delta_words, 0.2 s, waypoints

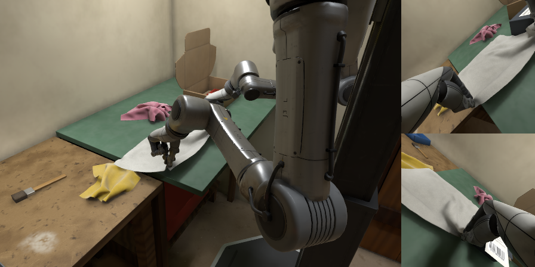R 57 482 921, 0 100 0, -91 0 41, 0, tips 17 42 135, 18 56 136, 7 48 68, -11 46 61. L -88 482 662, 0 100 0, 75 0 -66, 0, tips 17 -42 135, 18 -57 136, 7 -49 68, -11 -47 60. Base. Camera 1350, 1 50 87, 100 -3 0

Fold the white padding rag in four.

R right 20 near 10 tipaway 2 ccw 2 tipleft 4 open 1t504532486i505469485m500499500r500499501 L right 20 near 10 tipaway 0 open 1t504468485i506530485m500501501r500501500 B500500500
